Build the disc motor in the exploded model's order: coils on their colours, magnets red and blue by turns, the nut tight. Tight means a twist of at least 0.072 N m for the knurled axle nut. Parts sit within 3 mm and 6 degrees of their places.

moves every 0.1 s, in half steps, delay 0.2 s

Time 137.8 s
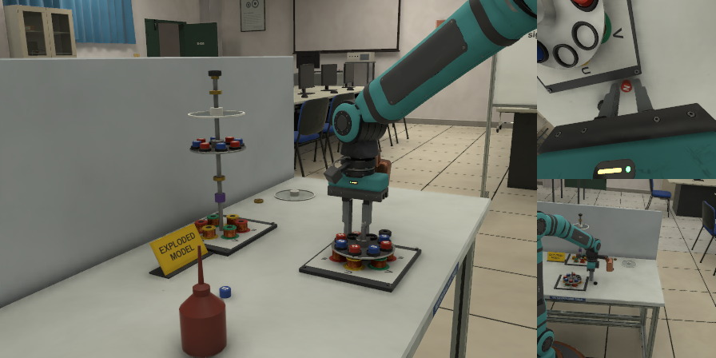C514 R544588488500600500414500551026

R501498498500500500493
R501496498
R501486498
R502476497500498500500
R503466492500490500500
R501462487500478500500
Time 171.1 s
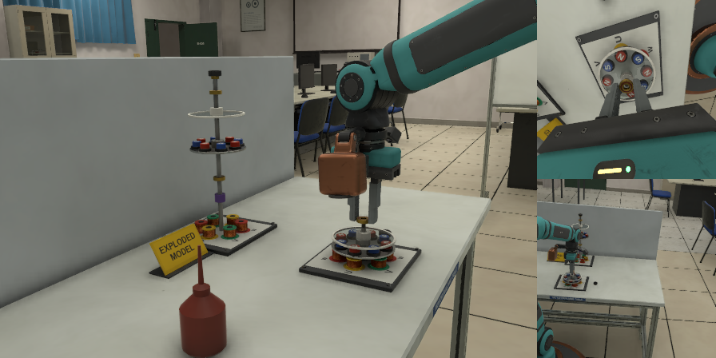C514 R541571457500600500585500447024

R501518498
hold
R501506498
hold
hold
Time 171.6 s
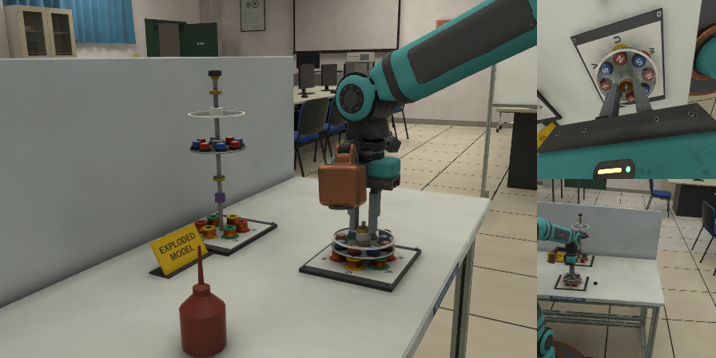C514 R541574457500600500585500447024

R501500498500500500510
R501500498500500500509
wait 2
R503492499
R503482499
R508474510500494500500
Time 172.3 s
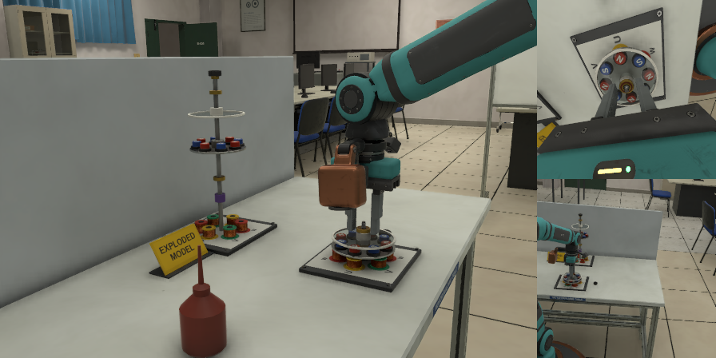C514 R541574457500600500585500447033

R516472527500484500500
R528476549500472500500
R539484565500462500500
R545494577500456500500
R548506584501452498500
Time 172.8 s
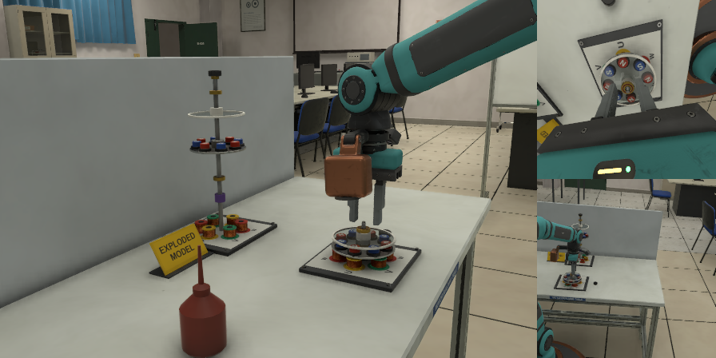C514 R544570462500600500590500456033

R549518586501450498500
R550532585501450498500
R547542578503454499500
R541552569502462501500
R533550552502470501500
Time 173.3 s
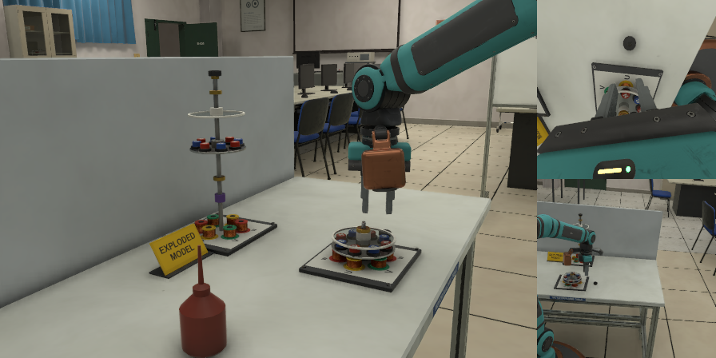C514 R553573478500600499599500487033

R524544537501478498500
R515530521501486498500
R508516510
hold
hold
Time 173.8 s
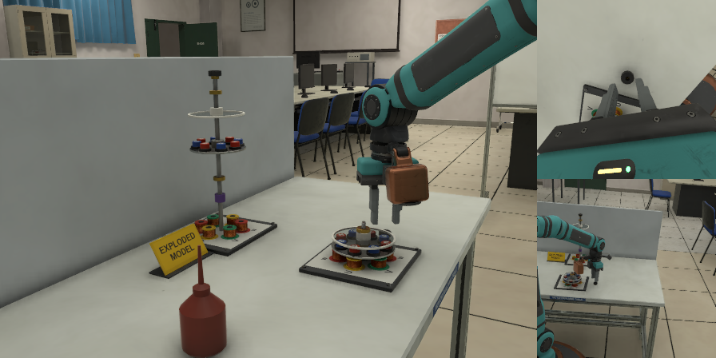C514 R558582488500600500600500505033

hold
R500508500
R502518501
R502526501
R501526498
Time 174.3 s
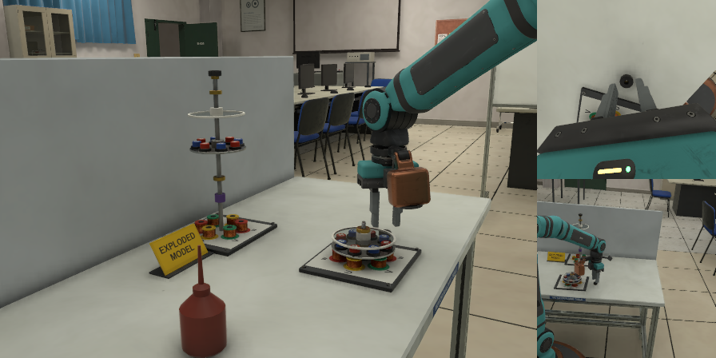C514 R558584488500600500600500506033

R501522498
R501514498
R501508498
hold
hold
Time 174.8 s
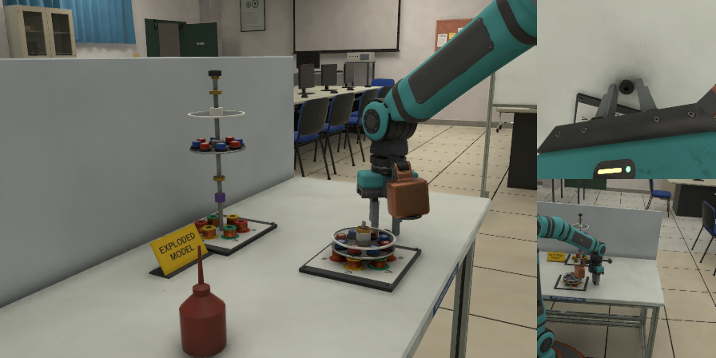C514 R558588488500600500600500506033

hold
R501498498500500500487
hold
hold
R501496498500500500493
hold
